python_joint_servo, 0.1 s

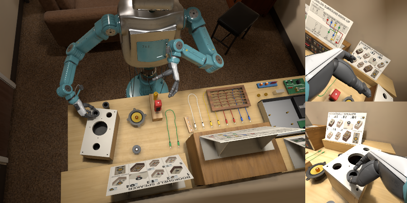R joints 3 53 11 88 92 -64 -2, 444 -414 997, 0 62 -78, 100 0 0, 12, tips 15 27 124, 15 66 125, 6 43 74. L joints 76 20 -56 130 30 -104 147, 464 -7 1281, 47 -78 -42, -77 -59 24, 96, tips 15 12 123, 21 -106 124, 4 -106 125. Torso joints 402. Base. Camera 922 -166 2238, -37 9 -92, 15 99 4
right.servo_j([0.050, 0.922, 0.196, 1.540, 1.610, -1.117, -0.041])
right.gripper.move(0.012)
right.move_thumb(0.015, 0.027, 0.124)
right.move_index(0.015, 0.066, 0.125)
right.move_middle(0.006, 0.043, 0.074)
left.servo_j([1.325, 0.347, -0.986, 2.269, 0.521, -1.808, 2.569])
left.gripper.move(0.096)
left.move_thumb(0.015, 0.012, 0.123)
left.move_index(0.021, -0.106, 0.124)
left.move_middle(0.004, -0.106, 0.125)
torso.move(0.402)
base.move(0.000, 0.000, 0.000)

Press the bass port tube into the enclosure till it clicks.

right.servo_j([0.054, 0.906, 0.184, 1.517, 1.606, -1.108, -0.068])
right.gripper.move(0.014)
right.move_thumb(0.015, 0.026, 0.124)
right.move_index(0.015, 0.068, 0.125)
right.move_middle(0.006, 0.043, 0.075)
left.servo_j([1.325, 0.346, -0.986, 2.266, 0.520, -1.807, 2.568])
